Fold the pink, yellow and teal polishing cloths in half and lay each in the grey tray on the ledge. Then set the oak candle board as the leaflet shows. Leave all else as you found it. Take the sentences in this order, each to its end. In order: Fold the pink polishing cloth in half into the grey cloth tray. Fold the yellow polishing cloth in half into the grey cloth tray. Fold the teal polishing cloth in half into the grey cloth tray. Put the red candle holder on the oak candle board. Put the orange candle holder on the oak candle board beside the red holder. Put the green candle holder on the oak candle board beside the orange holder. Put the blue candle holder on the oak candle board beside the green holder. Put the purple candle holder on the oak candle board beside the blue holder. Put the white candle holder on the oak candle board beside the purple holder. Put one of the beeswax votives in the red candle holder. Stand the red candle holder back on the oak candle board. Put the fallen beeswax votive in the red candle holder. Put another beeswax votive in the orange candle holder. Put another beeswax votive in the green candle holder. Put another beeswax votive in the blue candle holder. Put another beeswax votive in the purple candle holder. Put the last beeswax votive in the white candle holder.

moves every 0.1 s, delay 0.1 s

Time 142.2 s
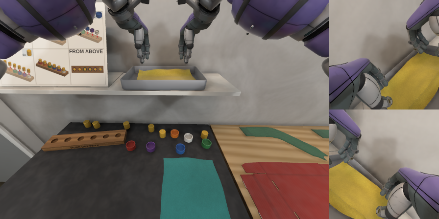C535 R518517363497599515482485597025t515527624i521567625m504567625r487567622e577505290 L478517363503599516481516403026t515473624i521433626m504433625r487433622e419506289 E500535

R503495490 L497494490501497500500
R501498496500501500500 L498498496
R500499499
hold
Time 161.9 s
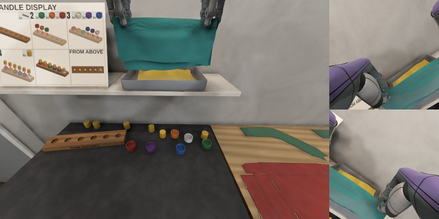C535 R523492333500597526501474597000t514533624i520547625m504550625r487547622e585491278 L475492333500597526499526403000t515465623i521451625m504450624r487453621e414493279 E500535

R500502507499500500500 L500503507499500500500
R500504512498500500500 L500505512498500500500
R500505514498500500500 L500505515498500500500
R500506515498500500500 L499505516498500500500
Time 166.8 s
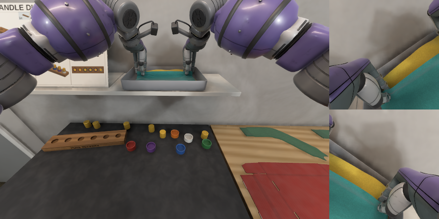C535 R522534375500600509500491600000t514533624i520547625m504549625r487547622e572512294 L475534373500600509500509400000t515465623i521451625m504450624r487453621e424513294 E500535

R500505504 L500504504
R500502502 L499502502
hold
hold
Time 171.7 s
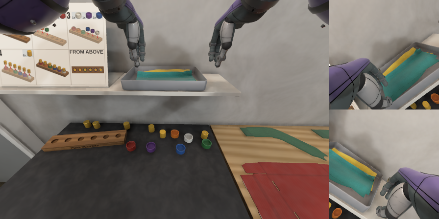C535 R539515338500599516500484599025t515527624i521567625m504567626r488567622e598506277 L479515339501599516491516402025t515473625i521433625m504433625r488433621e412505285 E500535

R531505469496500500500 L509505469496505500500e496497496
R532506470496500500500 L509508471496505500500
R533512475496500500500 L509515475496506501500
R532519482496500500500 L509522481496507501500
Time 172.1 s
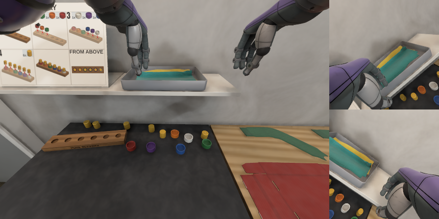C535 R552518325500599512500488599025t515527624i521567625m504567626r488567622e609510266 L483518326502599511484511402025t515473625i521433625m504433625r488433621e410504284 E500535

R531526489 L509527488497508501500
R531530494497500499500 L508530494497508501500
R530532497496500499500 L507531497497507501500
R529533498496500500500 L507531498497507501500
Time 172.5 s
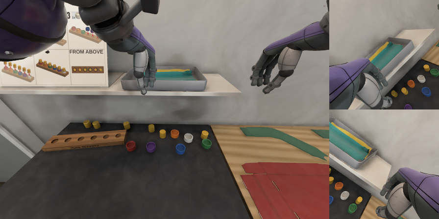C535 R566529320500600507500493600025t515527624i521567625m504567626r488567622e618518254 L487530321501600507473507404025t515473625i521433625m504433625r488433621e409509285 E500535

R530533498497500500500 L507532498497507500500
R530533498497500500500 L508532498497507500500e497515503
R527530498497500500500 L507529498497506501500
R523526499 L506525498497506501500
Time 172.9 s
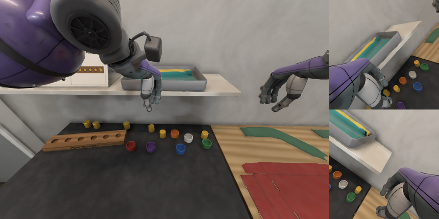C535 R578543319500600502500498600025t515527624i521567625m504567626r488567622e623526243 L490543320501600502463502407025t515473625i521433625m504433625r488433621e408516287 E500535

R517520499499500500500 L504519499498505500500
R512514499499500500500 L502514500499503500500
R506507500 L501507500
hold
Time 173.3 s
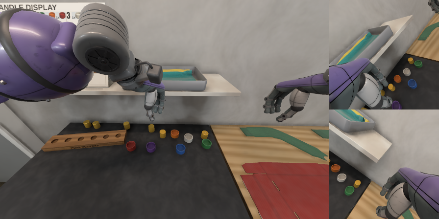C535 R585551319500600500500500600025t515527624i521567625m504567626r488567622e624529235 L492551319500600500458500409025t515473625i521433625m504433625r488433621e408521288 E500535

R500500500
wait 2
B500502500
B499506500
B499510500
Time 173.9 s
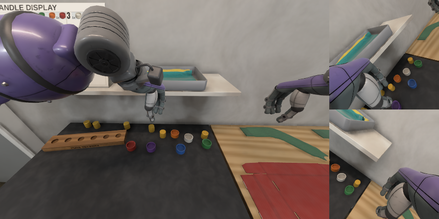C535 R585551319500600500500500600025t515527624i521567625m504567626r488567622e624529235 L492551319500600500458500409025t515473625i521433625m504433625r488433621e408521288 E500535

B499514500
B499519500
B499523500
B498526500
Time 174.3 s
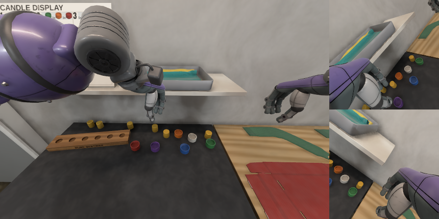C535 R585551319500600500500500600025t515527624i521567625m504567626r488567622e625529235 L492551319500600500458500409025t515473625i521433625m504433625r488433621e409521288 E500535

B498529500
B498531500
B498534500
B498536500
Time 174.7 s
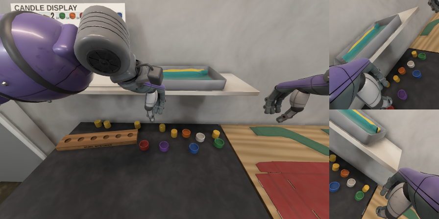C535 R585551319500600500500500600025t515527624i521567625m504567626r488567622e626529236 L492551319500600500458500409025t515473625i521433625m504433625r488433621e410521288 E500535

B497538500
B497538500
B497538500
B498538500
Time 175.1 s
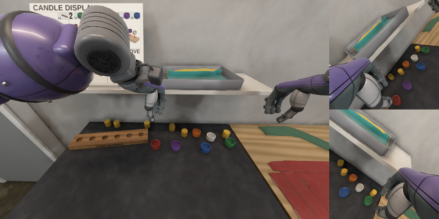C535 R585551319500600500500500600025t515527624i521567625m504567626r488567622e624529235 L492551319500600500458500409025t515473625i521433625m504433625r488433621e408521288 E500535

B498538501
L500500500 B497538501
B497537500
B498535500
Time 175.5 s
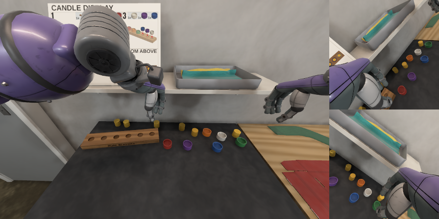C535 R585551319500600500500500600025t515527624i521567625m504567626r488567622e625529235 L492551319500600500458500409025t515473625i521433625m504433625r488433621e408521288 E500535

B498533500
B498530500
B498527500
B499523500
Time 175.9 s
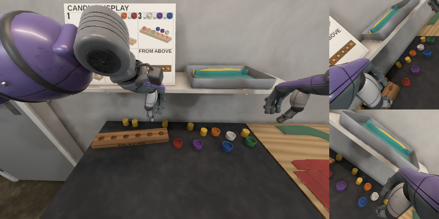C535 R585551319500600500500500600025t515527624i521567625m504567626r488567622e626529235 L492551319500600500458500409025t515473625i521433625m504433625r488433621e409521288 E500535

B499519500
B499515500
B499512500
B499508500
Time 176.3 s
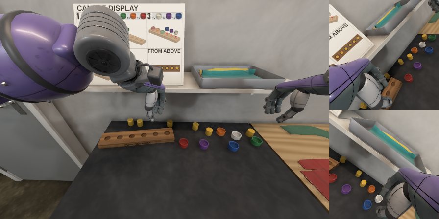C535 R585551319500600500500500600025t515527624i521567625m504567626r488567622e625529235 L492551319500600500458500409025t515473625i521433625m504433625r488433621e409521287 E500535

hold
hold
hold
R501502500 L501502500
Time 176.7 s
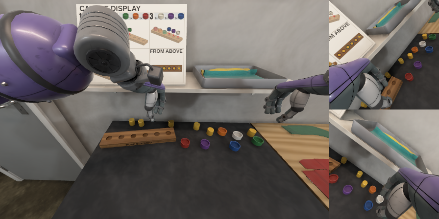C535 R585551319500600500500500600025t515527624i521567625m504567626r488567622e624529235 L492551319500600500458500409025t515473625i521433625m504433625r488433621e408521288 E500535

R499506500e500506501 L499506500e502513504
R499512500499500500500e500514503 L499512500499500500500e503525507
R500518501e500521504 L500518501e504533508
R501520501e500525503 L501521501e504535509
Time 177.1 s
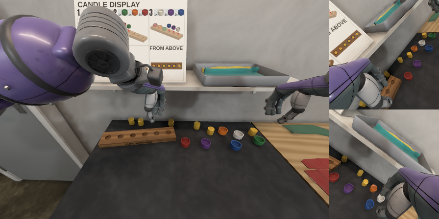C535 R585551318500600500500500600025t515527624i521567625m504567626r488567622e624528234 L492551318500600499458499409025t515473625i521433625m504433625r488433621e409522288 E500535

R500525500e501527502 L500525500e504538508
R500528500e501526500 L500528500e504540508
R500528500e501524499 L500528500e503538507
R500526500e501523499 L500526500e503534506
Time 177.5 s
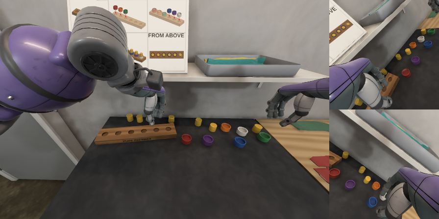C535 R585552315500600499500501600025t515527624i521567625m504567626r488567622e625528232 L492552315500600499458499409025t515473625i521433625m504433625r488433621e410528288 E500535

R500523500e500523500 L500523500e503531505
R500520500e500521500 L500521500e503528505
R500522500e500521500 L500522500e503528505
R500521500e500520499 L500521500e503527505
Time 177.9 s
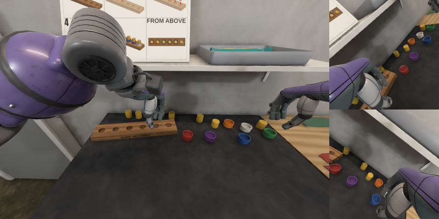C535 R585552313500600499500501600025t515527624i521567625m504567626r488567622e625528230 L492552313500600499458499409025t515473625i521433625m504433625r488433621e411532289 E500535

R500521500e500520499 L500521500e503527505
R500522500e500519498 L500523500e503528504
R500521500e500518499 L500521500e503526504
R500520500e500517499 L500519500e503525504
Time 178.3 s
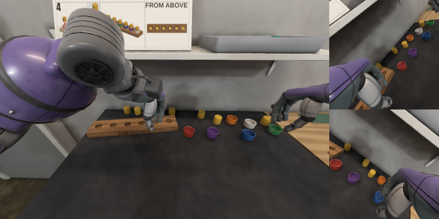C535 R585553311500600500500500600025t515527624i521567625m504567626r488567622e625529227 L492553311500600499458499409025t515473625i521433625m504433625r488433621e413537289 E500535

R500519500e500516499 L500519500e503524504
R500517500e500515499 L500517500e502521504
R500516500e500514499 L500516500e503520505
R500517500e500512497 L500517500e503522505
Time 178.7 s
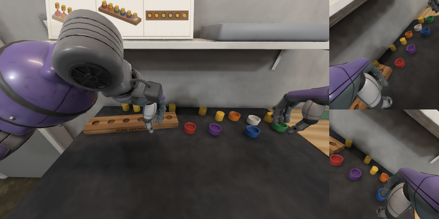C535 R585553309500600500500500600025t515527624i521567625m504567626r488567622e625527225 L492553309500600499458499409025t515473625i521433625m504433625r488433621e413538288 E500535

R500518500e500511496 L500517500e504524505
R500515500e500510497 L500515500e504522506
R500512499501500500500e500514499 L500513499501500500500e506522508
R500507499 L500507499e506516506
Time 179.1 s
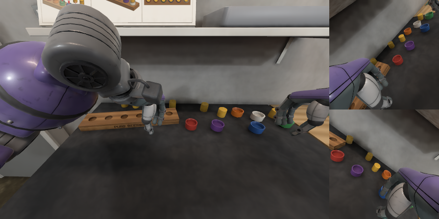C535 R585552307500600500500500600025t515527624i521567625m504567626r488567622e625524222 L492552307500600499458499409025t515473625i521433625m504433625r488433621e415539289 E500535

Le505508503
Re500497498
hold
hold
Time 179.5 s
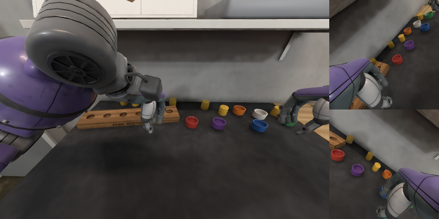C535 R585550306500600501500499600025t515527624i521567625m504567626r488567622e625524221 L492550306500600500458500409025t515473625i521433625m504433625r488433621e417541290 E500535

hold
Li500499501
Lt500507501i501491502m500495501r500503499
Lt500520501i501481502m501483502r501516489
Lt500530500i502469500m502470502r502527470
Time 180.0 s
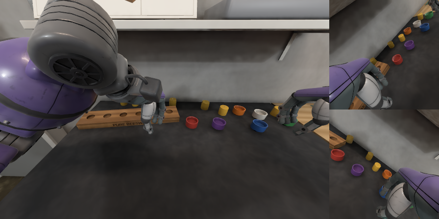C535 R585550306500600501500499600025t515527624i521567625m504567626r488567622e625524221 L492550306500600500458500409032t515477625i521428627m504431626r488434620e417541289 E500535

Lt501529498i502470497m502467499r502522456
Lt501522497m502476498r502512461
Lr501502478
Lr500501491
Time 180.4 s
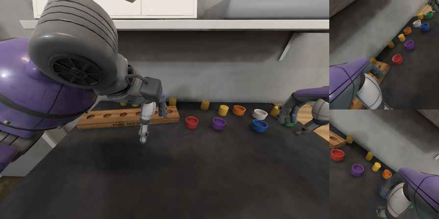C535 R585550306500600501500499600025t515527624i521567625m504567626r488567622e625524221 L492550306500600500458500409096t515510624i523398626m506396626r490461574e417541289 E500535

Lr500500495
L503501502t500496501i500502500m500504500r500499496
L509503507t500490502i500508500m500510500e502493502
L516505513t500485501i501509499m500511499e504486504
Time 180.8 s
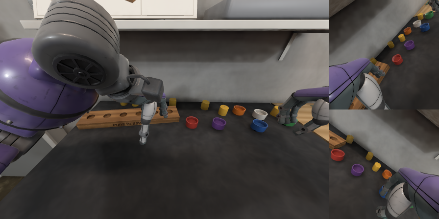C535 R585550306500600500500500600025t515527624i521567625m504567626r488567622e625524221 L493551307500600500458500409096t515510624i523401626m506396626r490460567e417541290 E500535

L523507519t499487500m500511499e509483506
L528509523t499496500i500500499m500500499e518491508
L530510526t500491500i500504500m500507500r500500499e524498509
L531511526t500498500i500503500m500504500r499500500
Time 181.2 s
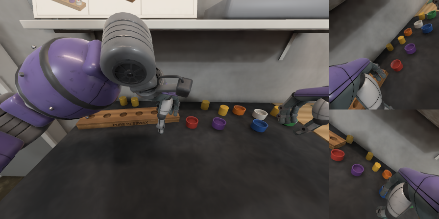C535 R585550306500600501500499600025t515527624i521567625m504567626r488567622e625524221 L502554315500600500458500409076t515497625i524407625m506405625r490460566e421536292 E500535

L531511526t500492500i500504500r500500499
L531511525500501500500t500502499i500501500m500502500r500500501
L531511526
L530512525t500504500
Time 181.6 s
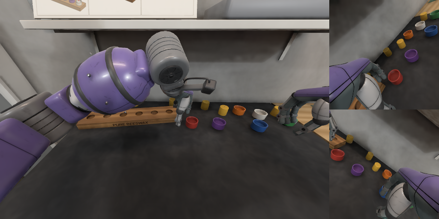C535 R585550306500600500500500600025t515527624i521567625m504567626r488567622e625524221 L517559328499600499457499410067t515493624i524412625m506411625r490460566e436537296 E500535

L528517524
L524519521
L516516515
L509510509
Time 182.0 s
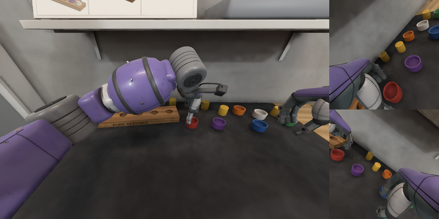C535 R585550306500600500500500600025t515527624i521567625m504567626r488567622e625524221 L526565336499600499457499410069t515495624i524412625m506411625r490460567e445539297 E500535

L503505504
hold
hold
hold
L501503500
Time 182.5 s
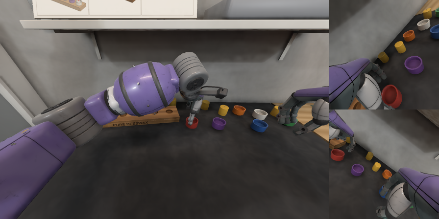C535 R585550306500600500500500600025t515527624i521567625m504567626r488567622e625524221 L528567338500600500457499410069t515495625i524412625m506411625r490460567e447540297 E500535

L501506500
L500510499
L500512499e497504499
L500513500e497504499
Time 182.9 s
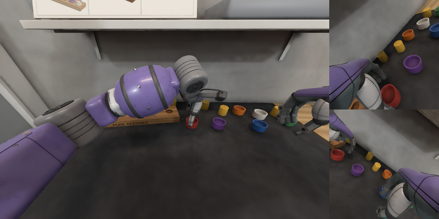C535 R585550306500600500500500600025t515527624i521567625m504567626r488567622e625524221 L528569337500600499457499410069t515495625i524412625m506411625r490460567e447542297 E500535

L500512500
L500510500
L500506500
hold
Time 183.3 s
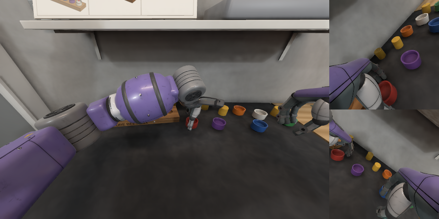C535 R585551306500600500500500600025t515527624i521567625m504567626r488567622e625524221 L528574337500600500457499410069t515495625i524412625m506411625r490460567e446544297 E500535

hold
hold
L500500500t500496500i500505500m500505500
hold
Lt500496500i500505500m500505500
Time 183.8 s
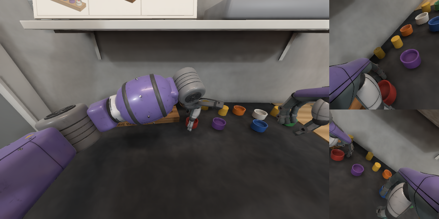C535 R585550306500600500500500600025t515527624i521567625m504567626r488567622e625524221 L528575337500600500457499410065t515494625i524414625m506414625r490460567e446544297 E500535

Lt500496500i500505500m500505500
Lt500496500i500505500m500505500
Lt500496500i500505500m500505500
Lt500496500i500505500m500505500
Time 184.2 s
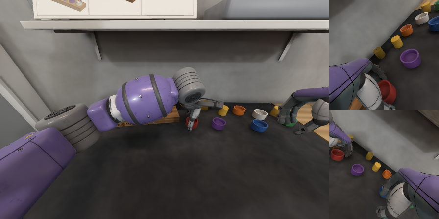C535 R585550306500600500500500600025t515527624i521567625m504567626r488567622e625524221 L528575337500600500457499410055t515490625i524419625m506419625r490460567e446544297 E500535

Lt500496500i500505500m500505500
Lt500496500i500505500m500505500
Lt500496500i500505500m500499500
Lt500499500i499500500m501500500
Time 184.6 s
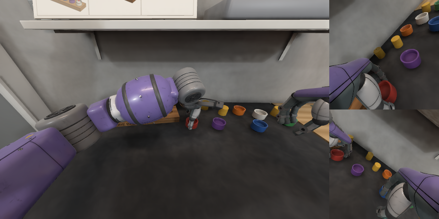C535 R585550306500600500500500600025t515527624i521567625m504567626r488567622e625524221 L528575337500600500457499410046t515486625i524425625m506424625r490460567e446544297 E500535

Lt500491499i500503499m500504499r500500498
Lt501483497i499507498m500508498r500500497
Lt502477496i499511498m499511497
Lt502479496r500500497
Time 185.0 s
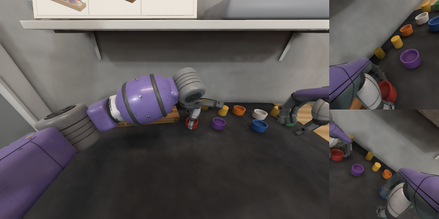C535 R585550306500600500500500600025t515527624i521567625m504567626r488567622e625524221 L528575337500600500457499410044t515484624i524426625m506424625r490460565e446544297 E500535

Lt502478495i499512498m500512497r500500497
hold
Lt501478496r500500497
hold
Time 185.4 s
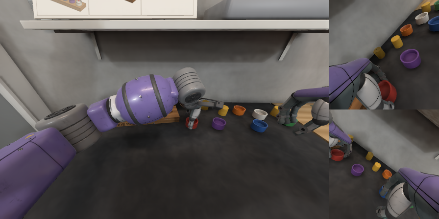C535 R585550306500600500500500600025t515527624i521567625m504567626r488567622e625524221 L528575337500600500457499410043t515483624i524427625m506425625r490460561e446544297 E500535

L500497500r500499497
L500493500
L500488500
L500483500r500499498
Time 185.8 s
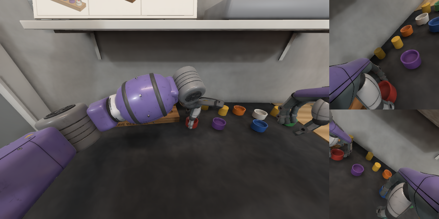C535 R585550306500600500500500600025t515527624i521567625m504567626r488567622e625524221 L528574337500600500457500410043t515484624i524427625m507425625r490459558e446544297 E500535

L500480500
L500479500
L500482500r500499499
L500488500
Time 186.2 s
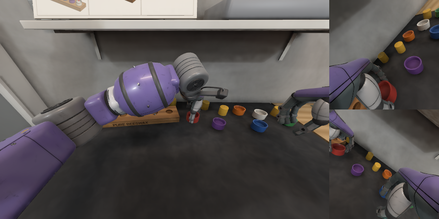C535 R585550306500600500500500600025t515527624i521567625m504567626r488567622e625524221 L528565337500600500457500410043t515484624i524427625m507425625r490458556e447539297 E500535

L500493500
L500497500
hold
hold
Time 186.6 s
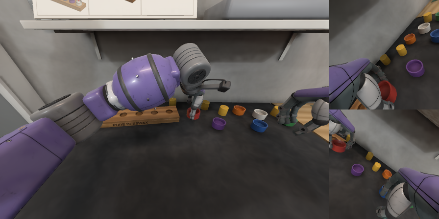C535 R585550306500600500500500600025t515527624i521567625m504567626r488567622e625524221 L528563337500600500457499410043t515484624i524427625m507425625r490457556e447538298 E500535

L491500501500499500500
L480500501500498500500
L468500503500497500500e471502497
L460500503500496500500e464501495
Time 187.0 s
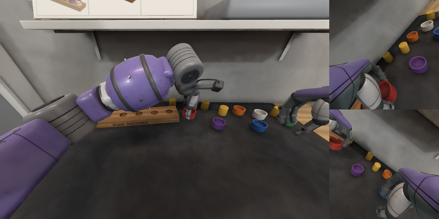C535 R585551306500600500500500600025t515527624i521567625m504567626r488567622e625524221 L522563338500600500459500409043t515484624i524427625m507425625r490457556e444538297 E500535

L456499504500495500500e463501493
L455499504500495500500
L456499504500496500500
L457500503499496500500
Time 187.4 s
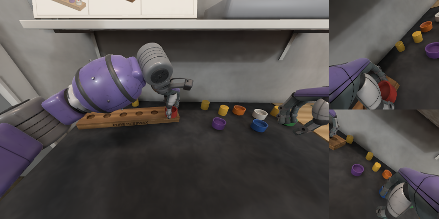C535 R585550306500600501500499600025t515527624i521567625m504567626r488567622e625524221 L501562340500600500466500406043t515484624i524427625m507425625r490457556e425540293 E500535

L456500503499495501500
L455500504500495501500
L455500504500496500500e467499483
L455500504500496500500e469498482
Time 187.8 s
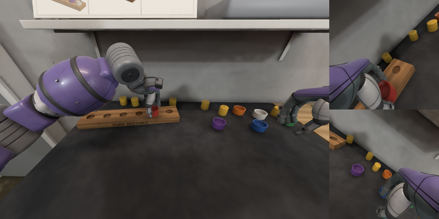C535 R585550306500600500500500600025t515527624i521567625m504567626r488567622e625524221 L485562341500600500471500404043t515484624i524427625m507425625r490457556e415541289 E500535

L455499504500495500500e471499481
L456500503499495500500e474500481
L456500503500496500500e475499480
L456500504500496501500
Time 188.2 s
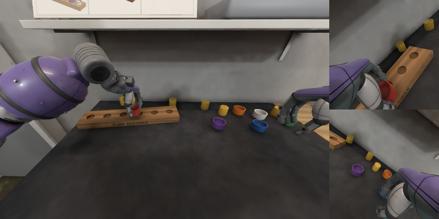C535 R585550306500600500500500600025t515527624i521567625m504567626r488567622e625524221 L466562342500600499478500403043t515484624i524427625m507425625r490457556e402540280 E500535

L456500504500495501500
L456499504500495500500
L456499503500496500500
L455500503500496500500
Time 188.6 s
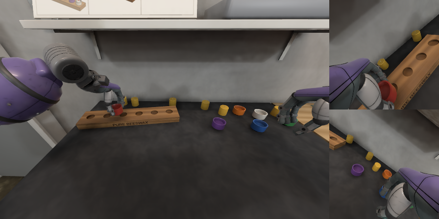C535 R585550306500600500500500600025t515527624i521567625m504567626r488567622e625524221 L447562344500600500484500401043t515484624i524427625m507425625r490457556e393540272 E500535

L456501504500496500500
L457501504500496500500e486495481
L461504502500497501500t503477495
L466506501
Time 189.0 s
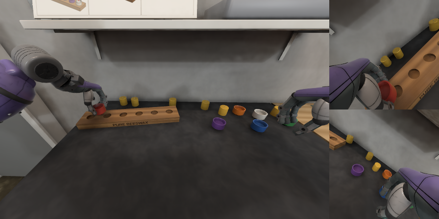C535 R585550306500600501500499600025t515527624i521567625m504567626r488567622e625524221 L428563345500600500490500401043t515484624i524427625m507425625r490457556e386539263 E500535

L474506501500499500500
L482504501
L491503500
hold
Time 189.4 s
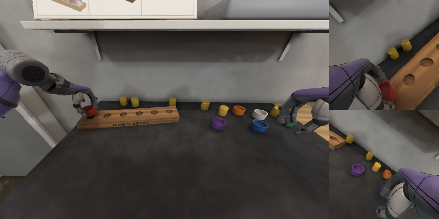C535 R585551306500600500500500600025t515527624i521567625m504567626r488567622e625524221 L418566346500600500491500400043t516484624i524427625m507425625r490457556e383539258 E500535

hold
hold
L501501499t501478495
L501503498
L500504499
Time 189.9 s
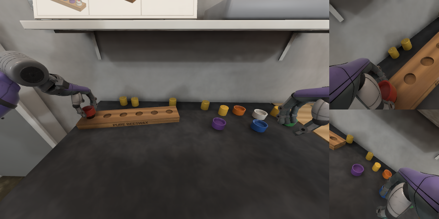C535 R585551306500600500500500600025t515527624i521567625m504567626r488567622e625524221 L418566345500600500491500400043t516484624i524427625m507425625r490457556e383539257 E500535

L500504500
L500504500
L500504499
L500504499
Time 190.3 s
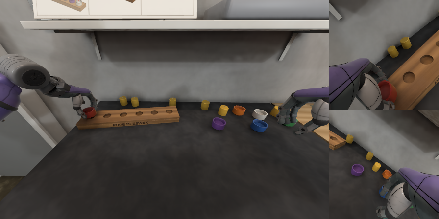C535 R585551306500600500500500600025t515527624i521567625m504567626r488567622e625524221 L418568345500600500491500400043t516484624i524427625m507425625r490457556e382540257 E500535

L500504500
L500503500
L500503500
L500503500
